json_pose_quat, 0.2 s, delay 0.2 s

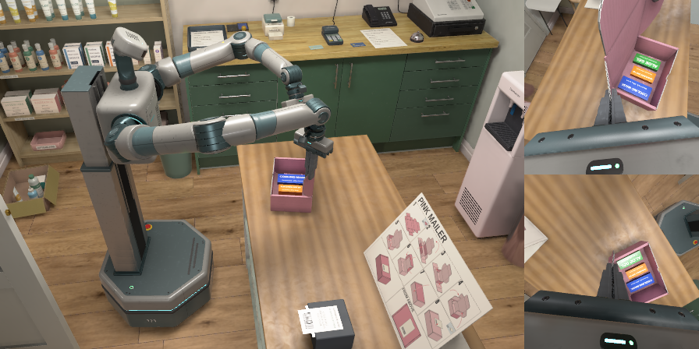R 728 -318 199, -3 1 -100, -75 66 2, 2. L 742 -36 161, 25 -49 -84, -88 -48 2, 2. Base. Camera 568 -1521 1192, -1 77 -63, 100 0 -1
{"right": {"position": [0.728, -0.318, 0.199], "rotation": [0.011, 0.415, -0.910, -0.008], "gripper": 0.002}, "left": {"position": [0.742, -0.036, 0.161], "rotation": [0.155, 0.826, -0.485, 0.241], "gripper": 0.002}, "base": [0.000, 0.000, 0.000]}

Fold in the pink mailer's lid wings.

{"right": {"position": [0.721, -0.310, 0.200], "rotation": [0.015, 0.251, -0.968, -0.006], "gripper": 0.000}, "left": {"position": [0.726, -0.048, 0.162], "rotation": [0.105, 0.899, -0.337, 0.259], "gripper": 0.000}}
